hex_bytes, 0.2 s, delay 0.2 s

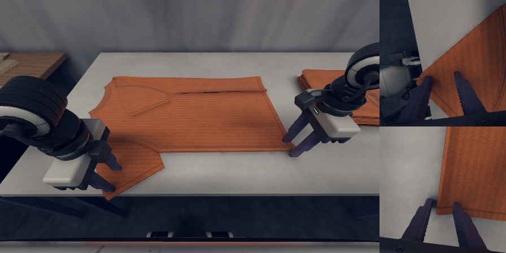R 308 393 236, 0 100 0, 0 0 100, 41. L -204 395 140, 0 100 0, 0 0 100, 45. Base. Head 0 52. Camera 409, 0 78 62, 100 0 0

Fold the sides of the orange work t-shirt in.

800800800800800800AEB800800800800800800BAA800800800800800
